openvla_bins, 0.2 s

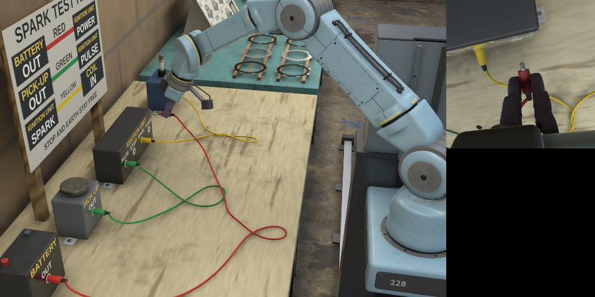R -148 -96 1507, -39 76 53, 20 -49 85, 12. Base. Camera 1619, -1 -87 -50

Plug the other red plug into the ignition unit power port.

125 145 135 128 128 127 0 128 128 128
